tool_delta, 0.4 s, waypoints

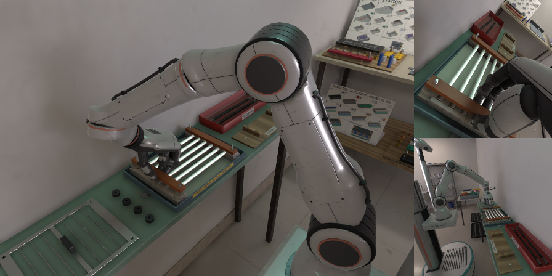R -158 644 728, 1 100 1, 65 -2 76, 18, tips 21 45 176, 34 85 178, 9 85 178, -14 61 79, -31 60 72. Base. Camera 1570, -1 58 81, 100 2 0

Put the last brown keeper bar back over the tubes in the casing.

R500500502500500500485t501522493i499492497m499488495r500500500l501499501 B500500500
